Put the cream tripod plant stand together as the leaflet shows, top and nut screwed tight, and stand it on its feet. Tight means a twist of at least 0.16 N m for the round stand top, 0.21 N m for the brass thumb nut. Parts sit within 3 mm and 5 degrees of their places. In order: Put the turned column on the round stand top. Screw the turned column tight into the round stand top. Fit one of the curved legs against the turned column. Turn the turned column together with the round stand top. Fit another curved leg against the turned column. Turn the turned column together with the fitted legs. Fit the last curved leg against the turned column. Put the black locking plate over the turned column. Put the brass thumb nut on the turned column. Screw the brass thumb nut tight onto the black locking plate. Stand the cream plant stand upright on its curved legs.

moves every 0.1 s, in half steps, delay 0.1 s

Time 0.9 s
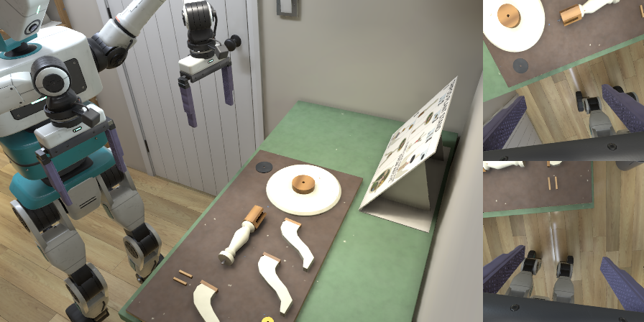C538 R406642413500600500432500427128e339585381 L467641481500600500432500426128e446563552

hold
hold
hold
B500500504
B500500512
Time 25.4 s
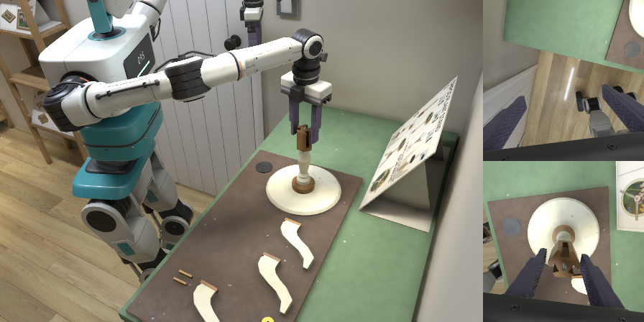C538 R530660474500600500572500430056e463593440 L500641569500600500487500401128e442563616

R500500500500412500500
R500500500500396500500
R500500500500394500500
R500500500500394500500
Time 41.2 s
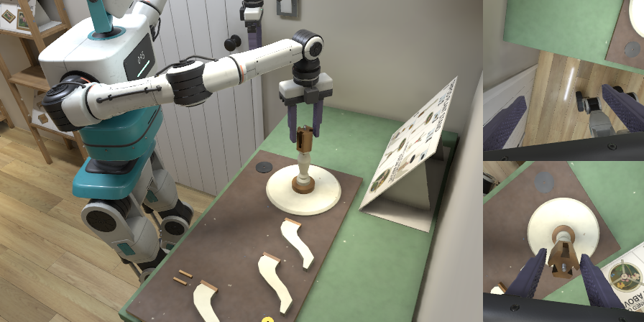C538 R530661473500600500592500538056e464596439 L500641569500600500487500401128e442563616

R502500500500394500500
R500500500500394500500
R500500500500394500500
R500500500500394500500
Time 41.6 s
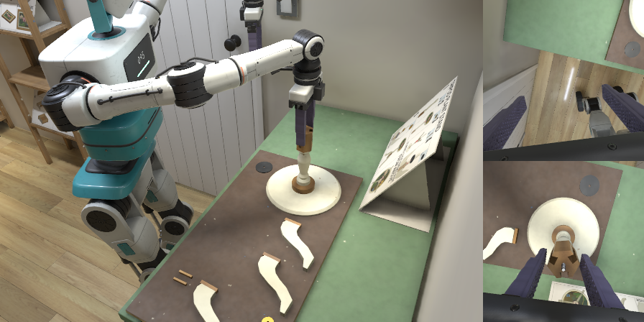C538 R531661474500600500535500594056e464597439 L500641569500600500487500401128e442563616

R500500500500394500500
R500498500500394500500
R500498500500394500500
R500500500500394500500
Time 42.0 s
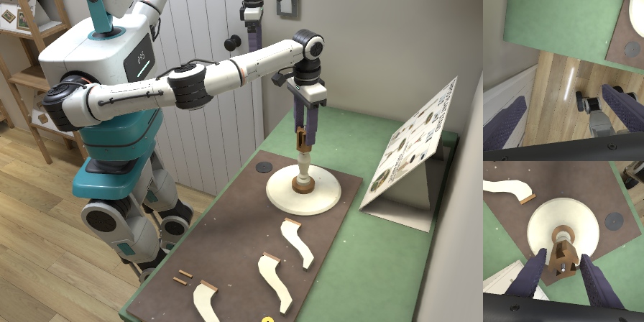C538 R531661473500600500455500589056e464598439 L500641569500600500487500401128e442563616

R500500500500394500500
R500500500500394500500
R500500500500394500500
R500500500500394500500
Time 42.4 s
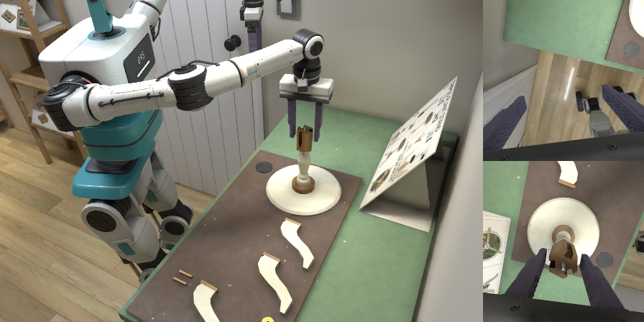C538 R531660473500600500404500528056e464599439 L500641569500600500487500401128e442563616

R500500500500394500500
R500500500500394500500
R500500500500394500500
R500500500498394500500
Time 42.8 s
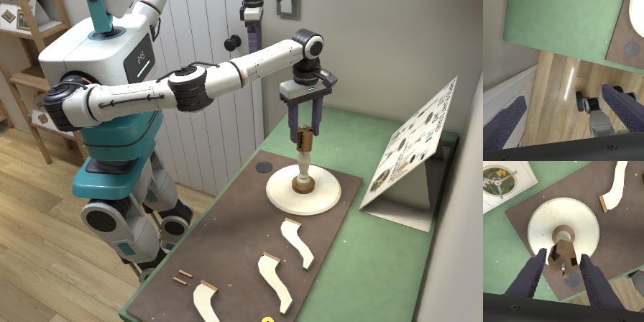C538 R531660473500600500414500449056e464599439 L500641569500600500487500401128e442563616

R500500500498394500500
R500498502500392500500
R500498500500392500500
R500500498500402500500
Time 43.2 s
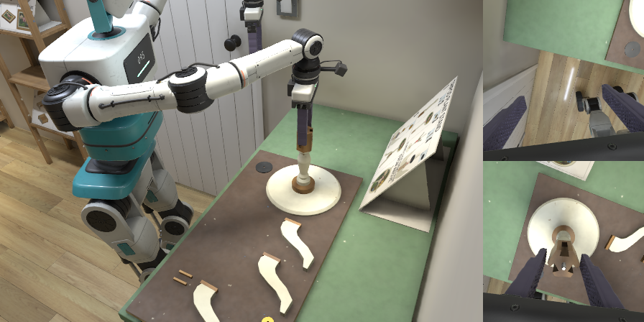C538 R531660474500600500480500402056e464600439 L500641569500600500487500401128e442563616

R500500500500440502500
hold
R500500500498498500500
R500500500500500498460
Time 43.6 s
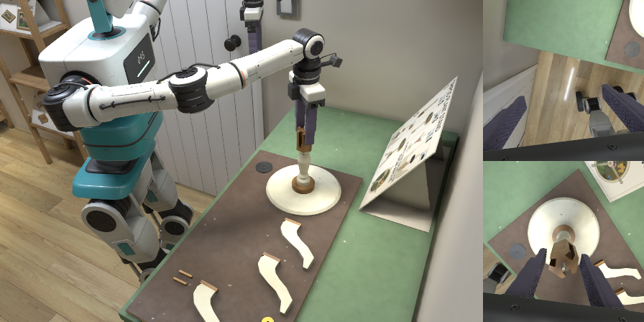C538 R531660473500600500527500404056e464600439 L500641569500600500487500401128e442563616

R500498500500500498460
R500498500500500500460
R500500500500500500460
R500500500500502500490
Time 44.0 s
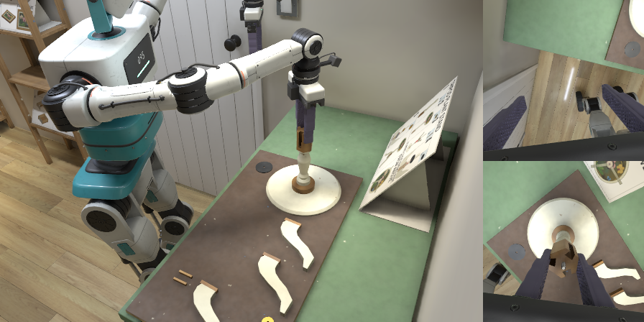C538 R531660473500600500527500404041e464600439 L500641569500600500487500401128e442563616

R500500500500502500490
R500500500500500500490
hold
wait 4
R500502500500546500500
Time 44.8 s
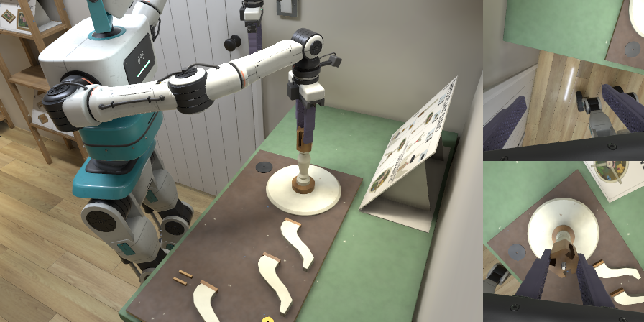C538 R531660473500600500527500404041e464600438 L500641569500600500487500401128e442563616

R500504500500590500500e500494502
R500504500500604500500
R500506500500606500500
R500506500500606500500
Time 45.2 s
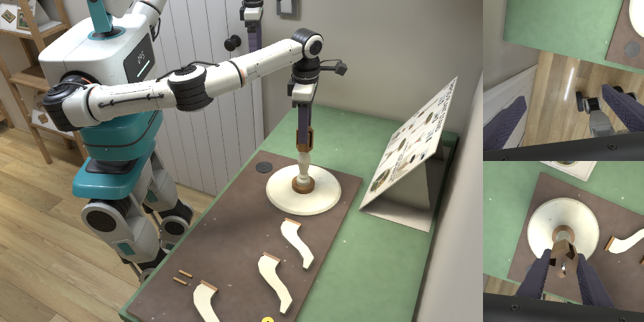C538 R531660473500600500472500404041e464599439 L500641569500600500487500401128e442563616

R500506500500604500500
R500506500500604500500
R500506500500606500500
R500506500502606500500
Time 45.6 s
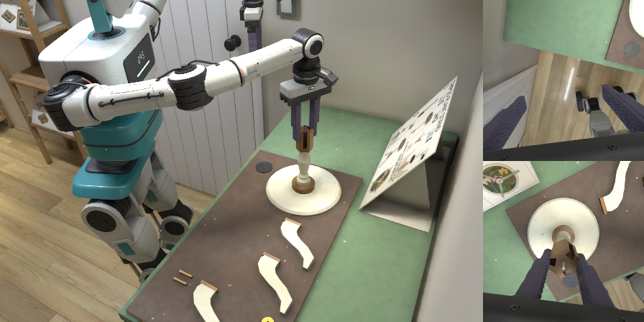C538 R531660473500600499406500465041e464599440 L500641569500600500487500401128e442563616

R500506500502606500500
R500506500500606500500
R500506500500604500500
R500506500500604500500
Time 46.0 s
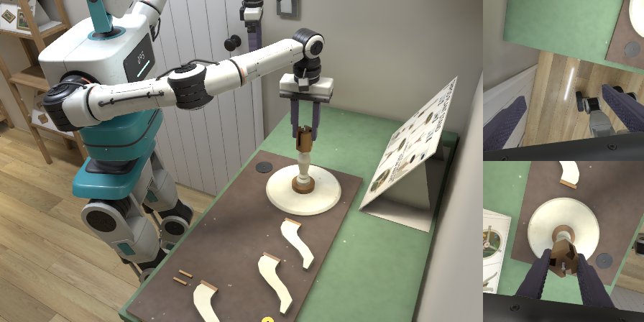C538 R531660473500600500411500545041e464598440 L500641569500600500487500401128e442563616

R498506500500606500500
R498506500500606500500
R498506500500604500500e498492498
R498506500500604500500
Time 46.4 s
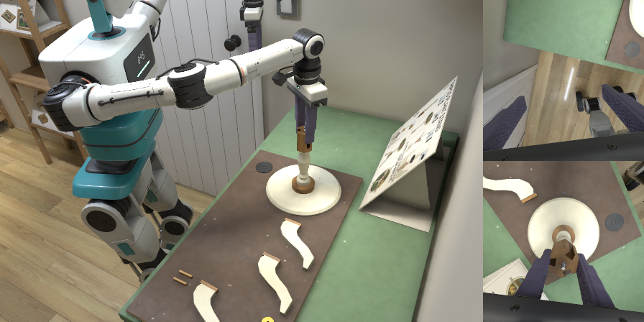C538 R531660473500600500462500593041e464598440 L500641569500600500487500401128e442563616

R500506500500606500500
R500506500500606500500
R498506500500604500500
R500506502500604500500
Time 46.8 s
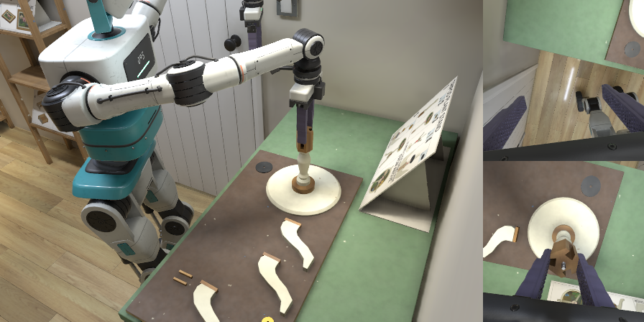C538 R531660473500600500551500586041e464596440 L500641569500600500487500401128e442563616

R500506502500606500500
R500506502500606500500
R500506502500604500500
R500506502500604500500
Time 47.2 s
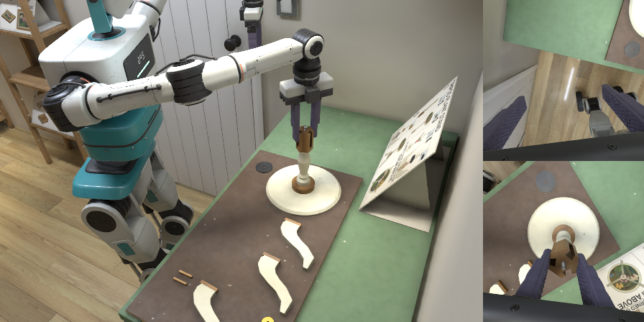C538 R531660473500600500598500521041e464596440 L500641569500600500487500401128e442563616

R500506502500606500500
R500506502500606498500
R500506500500598498515
R500506500500558500500
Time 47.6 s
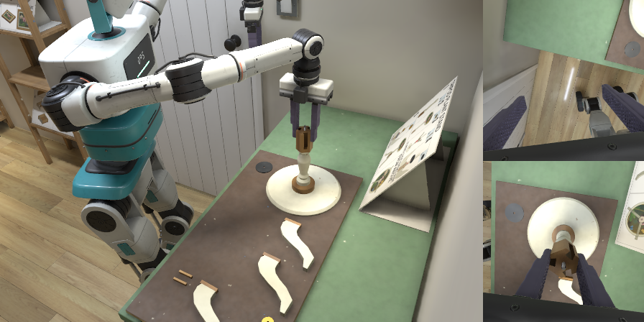C538 R531660473500600500582500443041e463595440 L500641569500600500487500401128e442563616

R500506500500518500500
hold
R502500500500492500500
R500500500500454500500
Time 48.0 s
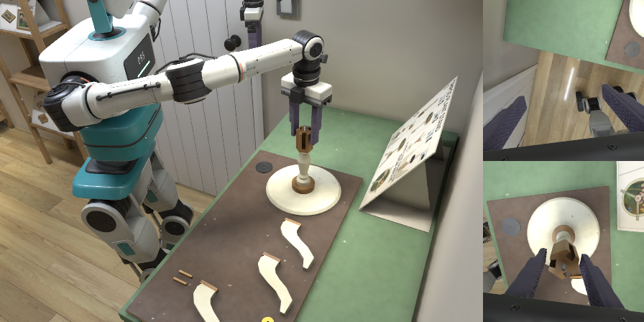C538 R531661473500600500572500430056e463595440 L500641569500600500487500401128e442563616

R500502500500416500500
R500500500500400500500
R500500500500396500500
R500500500500396500500
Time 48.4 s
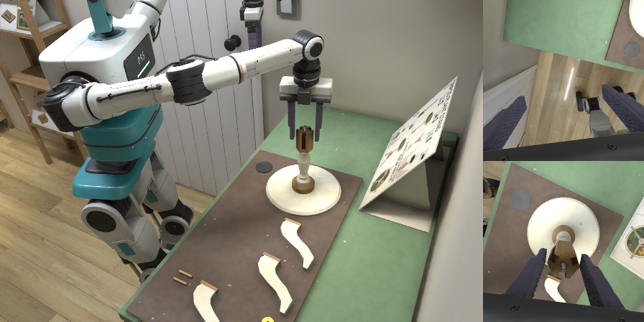C538 R531661473500600500599500486056e463595440 L500641569500600500487500401128e442563616

R500500500500396500500
R500498500500396500500
R500498500500396500500
R500500500500396500500
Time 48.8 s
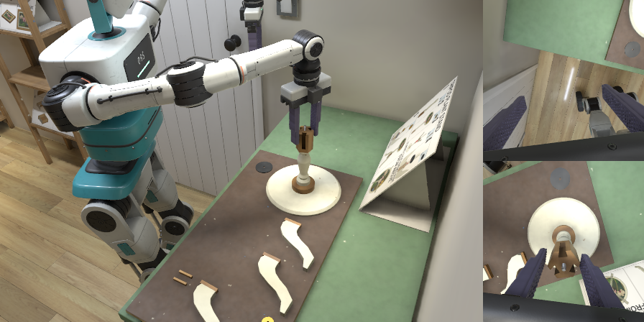C538 R531661473500600500579500562056e464596439 L500641569500600500487500401128e442563616

R500502500500396500500
R500500500500396500500
R500498500500396500500
R500500500500396500500
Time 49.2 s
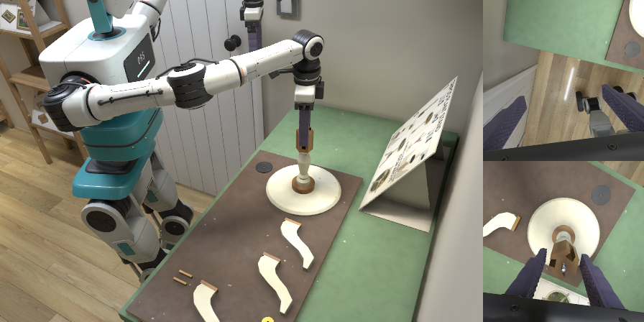C538 R530661473500600500510500600056e464597439 L500641569500600500487500401128e442563616

R502500502500396500500
R500500500500396500500
R500500500500396500500
R500500500500396500500
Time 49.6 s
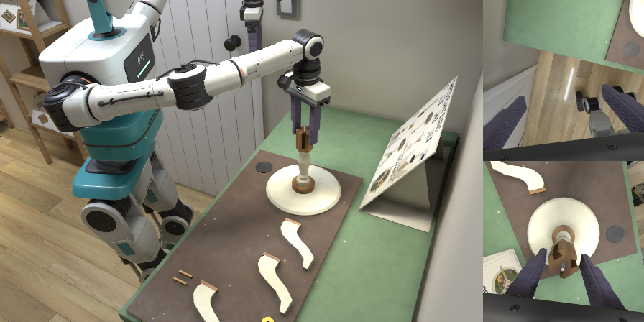C538 R531661473500600500435500576056e464598439 L500641569500600500487500401128e442563616

R500498500500396500500
R500498500500396500500
R500500500500396502500
R500500500500396502500
